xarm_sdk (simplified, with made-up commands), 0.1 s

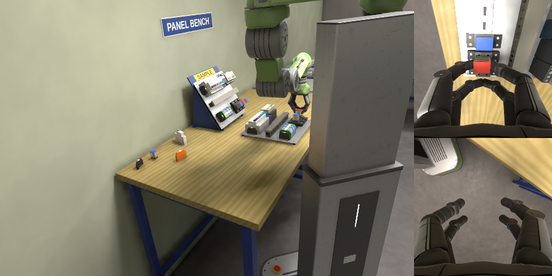R 418 -398 131, 0 0 -100, 97 -25 0, 64, tips 19 -40 146, 18 40 146, -18 40 146, -18 -40 146. L 493 -153 88, 0 0 -100, 70 71 0, 20, tips 19 16 145, 18 -20 146, -18 -4 140, -18 4 141. Base. Camera -764 546 614, 90 -13 -42, -19 -98 -10
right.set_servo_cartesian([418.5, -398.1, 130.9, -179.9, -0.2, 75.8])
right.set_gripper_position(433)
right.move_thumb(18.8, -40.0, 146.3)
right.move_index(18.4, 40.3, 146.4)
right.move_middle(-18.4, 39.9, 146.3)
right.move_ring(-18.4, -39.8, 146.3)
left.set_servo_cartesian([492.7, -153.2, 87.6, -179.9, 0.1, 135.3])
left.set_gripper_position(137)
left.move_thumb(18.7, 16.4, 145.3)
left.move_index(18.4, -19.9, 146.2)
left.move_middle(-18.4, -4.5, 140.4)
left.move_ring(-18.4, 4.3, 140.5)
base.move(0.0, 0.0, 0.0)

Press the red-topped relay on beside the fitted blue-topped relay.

right.set_servo_cartesian([418.5, -398.3, 130.9, -179.9, -0.2, 75.8])
right.set_gripper_position(434)
right.move_index(18.4, 39.9, 146.4)
right.move_middle(-18.4, 40.2, 146.3)
right.move_ring(-18.4, -39.2, 146.4)
left.set_servo_cartesian([494.4, -151.6, 80.3, -179.9, 0.0, 135.3])
left.set_gripper_position(36)
left.move_thumb(17.9, -23.7, 119.3)
left.move_index(18.4, 37.1, 98.2)
left.move_middle(-18.4, 34.7, 106.3)
left.move_ring(-18.4, -35.2, 107.0)
base.move(0.1, -0.1, 0.0)
